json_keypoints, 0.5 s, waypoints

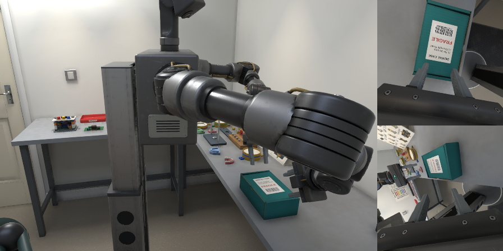R 423 -236 204, -11 78 -61, 10 -60 -79, 50. L 422 50 139, 6 -36 -93, -99 -15 -1, 50. Base. Camera 75 -910 624, 5 95 -32, 100 -5 0
{"right": {"points": [436.4, -329.8, 276.8, 419.6, -214.6, 231.3, 426.8, -256.9, 175.8]}, "left": {"points": [415.2, 93.2, 250.8, 387.8, 44.8, 138.8, 457.0, 55.3, 139.3]}, "base": [0.0, 0.0, 0.000]}

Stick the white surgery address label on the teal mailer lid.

{"right": {"points": [436.8, -332.6, 279.9, 419.0, -217.6, 234.2, 426.2, -259.9, 178.7]}, "left": {"points": [408.6, 179.4, 311.9, 381.8, 124.1, 203.1, 451.0, 134.8, 203.1]}}
